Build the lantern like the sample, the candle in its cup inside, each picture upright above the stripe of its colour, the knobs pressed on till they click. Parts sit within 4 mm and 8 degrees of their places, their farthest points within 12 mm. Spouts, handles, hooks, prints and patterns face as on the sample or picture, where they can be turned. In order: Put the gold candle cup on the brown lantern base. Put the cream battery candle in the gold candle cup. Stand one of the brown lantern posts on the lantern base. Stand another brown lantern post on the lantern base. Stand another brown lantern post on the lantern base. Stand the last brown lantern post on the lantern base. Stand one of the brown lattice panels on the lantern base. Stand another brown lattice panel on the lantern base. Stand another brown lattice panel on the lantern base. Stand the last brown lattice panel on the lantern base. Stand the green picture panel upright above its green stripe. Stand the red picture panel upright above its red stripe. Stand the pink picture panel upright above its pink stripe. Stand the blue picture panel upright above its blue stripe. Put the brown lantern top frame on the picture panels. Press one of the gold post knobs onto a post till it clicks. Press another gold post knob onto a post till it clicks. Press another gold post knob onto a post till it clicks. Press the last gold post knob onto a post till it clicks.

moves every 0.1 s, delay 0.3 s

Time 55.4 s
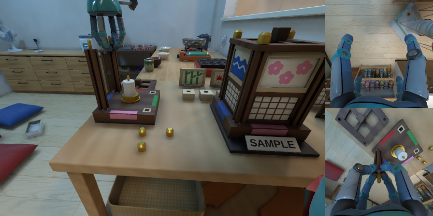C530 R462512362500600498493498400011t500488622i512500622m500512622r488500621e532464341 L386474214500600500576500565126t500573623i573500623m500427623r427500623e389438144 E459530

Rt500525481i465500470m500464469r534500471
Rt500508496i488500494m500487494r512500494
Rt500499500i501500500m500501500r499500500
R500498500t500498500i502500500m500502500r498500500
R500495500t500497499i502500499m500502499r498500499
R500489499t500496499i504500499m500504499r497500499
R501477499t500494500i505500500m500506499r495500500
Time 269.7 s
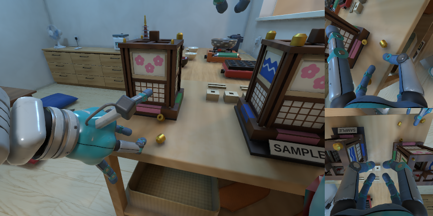C530 R531491330500600500450500587027t500480623i520500623m500520623r480500623e604445325 L488548305553555564577500436027t500520623i592500612m500480623r408500612e404506226 E459530

L509506502505500496500i502500498e516522488
L507507504e512512497
L504505503i503500497e507505500
Le502501500
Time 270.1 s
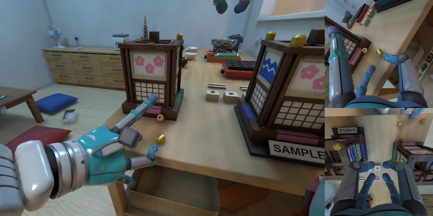C530 R531491330500600500450500587027t500480623i520500623m500520623r480500623e604445325 L493550303559537572577500436027t500520623i591500613m500480623r408500612e410525214 E459530

hold
hold
L504499503500500499500
L508500506
L510502509501500499500e514507504
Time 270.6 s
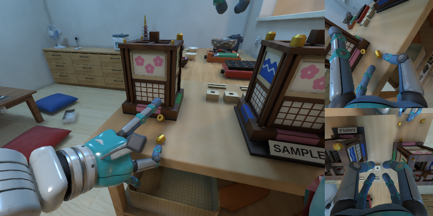C530 R531491330500600500450500587027t500480623i520500623m500520623r480500623e604445325 L495552304559536572577500436027t500520623i590500614m500480623r408500612e413528213 E459530

L511503511e518509504
L509503509e515506504
L506502506e509504502
Le505502501
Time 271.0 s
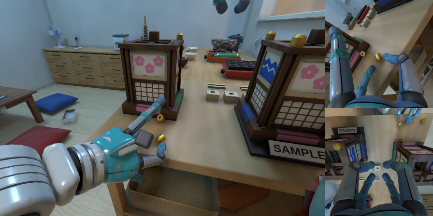C530 R531491330500600500450500587027t500480623i520500623m500520623r480500623e604445325 L497552307560535572577500436027t500520623i590500614m500480623r408500612e417529215 E459530

hold
hold
Lt500496500i506500494m500504500
Lt500495500m500505500
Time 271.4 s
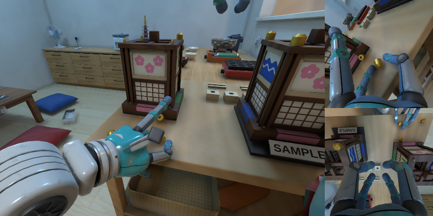C530 R531491330500600500450500587027t500480623i520500623m500520623r480500623e604445325 L500553310560535572577500436027t500520623i590500614m500480623r408500612e421531216 E459530

Lm500505500
Lt500495500m500505500
Lt500495500m500505500
Lt500495500m500506500
Lt500498499m500504498
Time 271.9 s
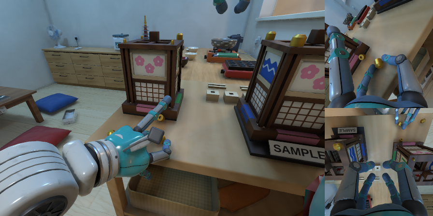C530 R531491330500600500450500587027t500480623i520500623m500520623r480500623e604445325 L500554310560535572577500436019t500516623i592500612m500483623r408500612e421531216 E459530

Lt500494496i503500498m500512493r497500498
Lt500489493i499500500m500518489r501500500
Lt500486492i497500503m500519488r503500503
Li495500504r505500504
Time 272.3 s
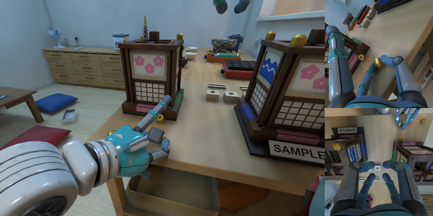C530 R531491330500600500450500587027t500480623i520500623m500520623r480500623e604445325 L500553310560535572577500436014t500513624i592500612m500486624r408500612e421531216 E459530

Li495500504m500518490r505500504
Li494500504r506500504
hold
Li496500503r504500502
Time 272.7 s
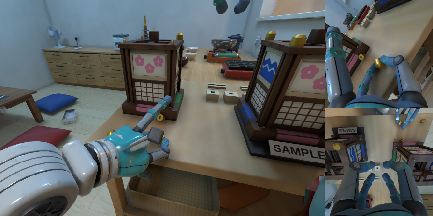C530 R531491330500600500450500587027t500480623i520500623m500520623r480500623e604445325 L500554310560535572577500436011t500513623i590500613m500488622r410500613e421531216 E459530

Li495500503r505500503
L500497500499500501500
L500496500497500502500i499500501r505500503
L499495500495500504500i499500500
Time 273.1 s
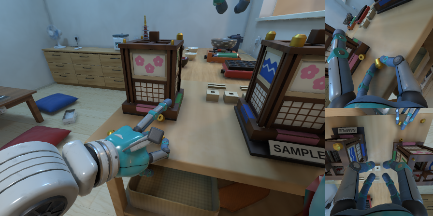C530 R531491330500600500450500587027t500480623i520500623m500520623r480500623e604445325 L500554310560535572577500436011t500512623i585500617m500488623r416500618e421531216 E459530

L498495500492500507500
L497495500489500509500i500500499
L495495500487500511500i498500501
L492496501486500512500i496500502
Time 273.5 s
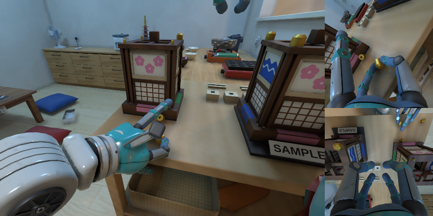C530 R531491330500600500450500587027t500480623i520500623m500520623r480500623e604445325 L500553310558540571577500436011t500512623i582500619m500488623r421500620e421529218 E459530

L490496501486500511500
L488497500486500511500
L488497500486500512500
L488497501487500512500
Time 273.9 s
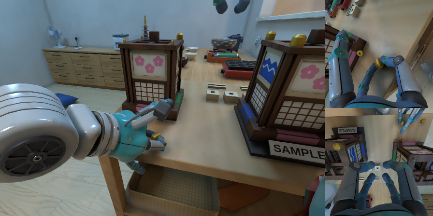C530 R531491330500600500450500587027t500480623i520500623m500520623r480500623e604445325 L497552310551561561577500436011t500512623i580500620m500488623r421500621e419520226 E459530

L488497501487500511500e507480517
L489497501486500511500
L490498501486500511500
L491498502487500511500
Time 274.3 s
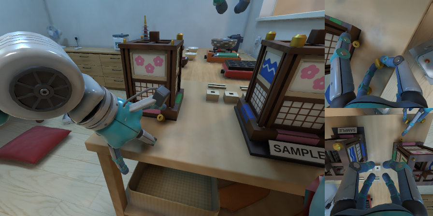C530 R531491330500600500450500587027t500480623i520500623m500520623r480500623e604445325 L491552310538580547577500437011t500512623i577500621m500488623r422500621e419509235 E459530

L493499501487500511500
L496499500488500510500
L498499501489500509500
L499499501492500507500
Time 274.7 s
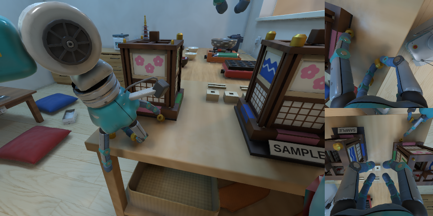C530 R531491330500600500450500587027t500480623i520500623m500520623r480500623e604445325 L486552310524593529577500437011t500512622i577500622m500488623r422500621e424500242 E459530

L500498500496500504500
hold
hold
hold
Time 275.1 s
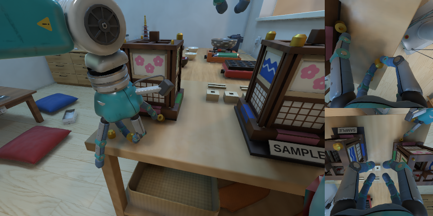C530 R531491330500600500450500587027t500480623i520500623m500520623r480500623e604445325 L485552311511599513577500437011t500512622i577500622m500488623r422500621e433494248 E459530

L500501500
L500502500
L500502499
L500502499t500490495i499500500m500514493
Lt500497498m500505498
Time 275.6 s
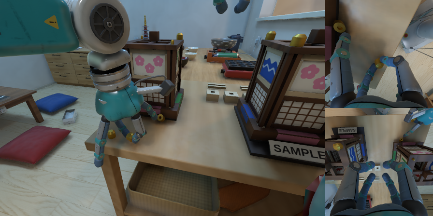C530 R531491330500600500450500587027t500480623i520500623m500520623r480500623e604445325 L484553311510599512577500436011t500512622i577500622m500488623r422500621e433494248 E459530

Lt500501500i501500500m500499500
Lt500502500i501500500m500498500
Lt500503500m500497500
Lt500504500m500496500
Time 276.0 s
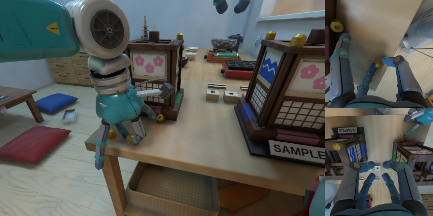C530 R531491330500600500450500587027t500480623i520500623m500520623r480500623e604445325 L484554311510599512577500436012t500513623i576500622m500487623r422500621e433495248 E459530

Lt500506500i509500495m500494500r491500495
Lt500504500i514500491r489500493
Li514500491
Lt500501500i512500491r490500492
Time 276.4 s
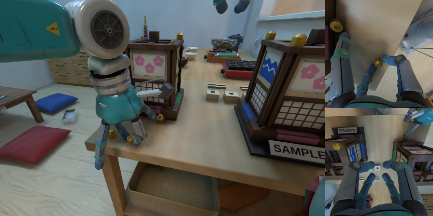C530 R531491330500600500450500587027t500480623i520500623m500520623r480500623e604445325 L484554311510599512577500436018t500516623i577500622m500484623r422500621e433495248 E459530

L501498500i508500494r491500492
L501493500
L501487499499499500500i503500498
L500487499498497497500
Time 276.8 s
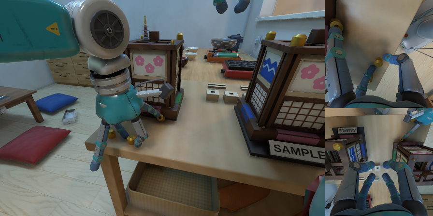C530 R531491330500600500450500587027t500480623i520500623m500520623r480500623e604445325 L484554311510599512577500436027t500520623i591500613m500480623r413500616e433495248 E459530

L500489499497494494500
L499490498495491491500i501500499
L499489497493489488500
L500490498493488488500
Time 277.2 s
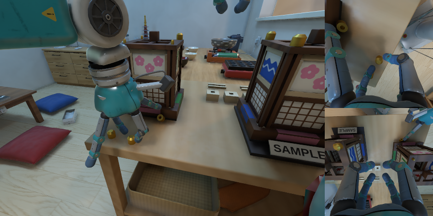C530 R531491330500600500450500587027t500480623i520500623m500520623r480500623e604445325 L484550311512599511578498438027t500521623i596500609m500479623r408500612e433493248 E459530

L501491499494487488500
L503492499494488487500
L504492499493488487500
L505493499493488488500
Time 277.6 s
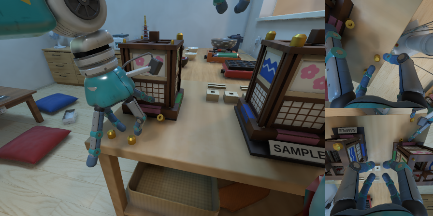C530 R531491330500600500450500587027t500480623i520500623m500520623r480500623e604445325 L484546310526596505585480452028t500521623i595500610m500479623r408500612e430494247 E459530

L507494499494488488500e500513495
L508495500494488488500
L509496500493488488500
L509496501493488488500
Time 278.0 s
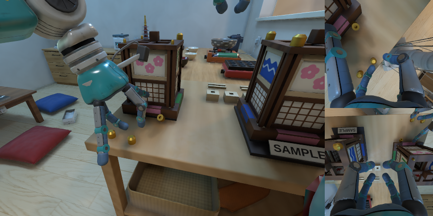C530 R531491330500600500450500587027t500480623i520500623m500520623r480500623e604445325 L486543310543590502587459472028t500521623i595500610m500479623r408500612e428498245 E459530

L510496501494488488500
L510496500494488488500
L510496500494488487500
L509496500493488488500
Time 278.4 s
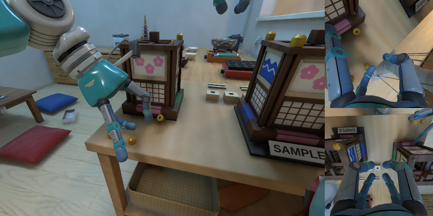C530 R531491330500600500450500587027t500480623i520500623m500520623r480500623e604445325 L490541310559581503581442492028t500521623i595500610m500479623r408500612e429503243 E459530

L509496501493488488500
L510496501494488488500
L510496500494487488500
L509496500494487488500
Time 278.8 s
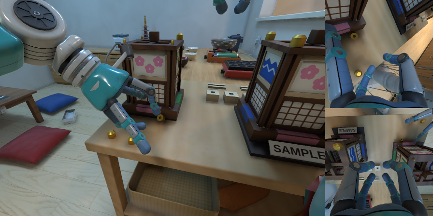C530 R531491330500600500450500587027t500480623i520500623m500520623r480500623e604445325 L494540310572569507568428513028t500521623i595500610m500479623r408500612e429509240 E459530

L509497500493488488500
L510497500493488487500
L510496500494488487500
L509497500494488488500
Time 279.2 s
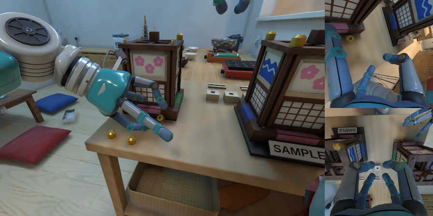C530 R531491330500600500450500587027t500480623i520500623m500520623r480500623e604445325 L499538311581556516549419532028t500521623i595500610m500479623r408500612e429516236 E459530

L509497500494489489500
L509499501495491490500
L507502501496493493500
L505507502498496496500
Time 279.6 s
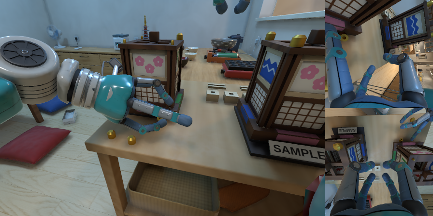C530 R531491330500600500450500587027t500480623i520500623m500520623r480500623e604445325 L503537312587542527526416547028t500521623i595500610m500479623r408500612e431523230 E459530

L504509503
L502507502e507504500
hold
hold
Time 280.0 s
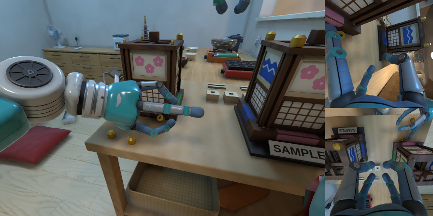C530 R531491330500600500450500587027t500480623i520500623m500520623r480500623e604445325 L505538313588533534511417554028t500521623i595500610m500479623r408500612e434527227 E459530

hold
hold
L501500501
L501503502
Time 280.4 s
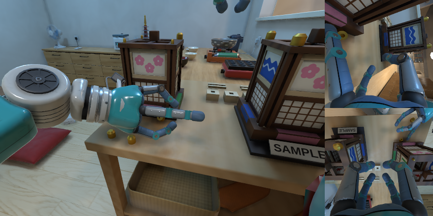C530 R531491330500600500450500587027t500480623i520500623m500520623r480500623e604445325 L506540313588533534511417554028t500521623i595500610m500479623r408500612e436528227 E459530

L502504502
L502503502
L502503502
L501503502
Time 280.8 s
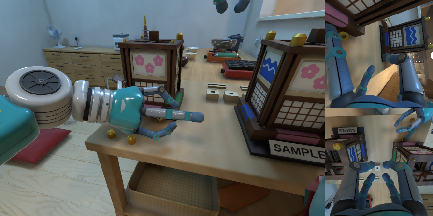C530 R531491330500600500450500587027t500480623i520500623m500520623r480500623e604445325 L506541314588533534511417554028t500521623i595500610m500479623r408500612e436528227 E459530

L502503502e499497502
L504502501e497496502
L504502499e498497501
L505501498e500499500
